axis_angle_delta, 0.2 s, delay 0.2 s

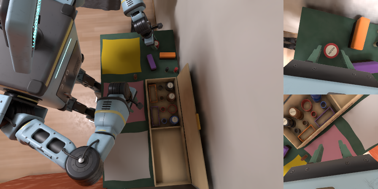R 406 -64 153, 25 -4 -97, -14 -99 0, 50. L 431 383 37, 40 12 -91, 28 -96 0, 58. Base. Camera 491 -236 1039, -6 26 -96, 97 23 0

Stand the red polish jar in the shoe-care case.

left position: 0.0 0.0 0.2; rotation: -0.11 -0.99 0.08 0.1; gripper: 3.0
base: 0.0 0.0 0.0
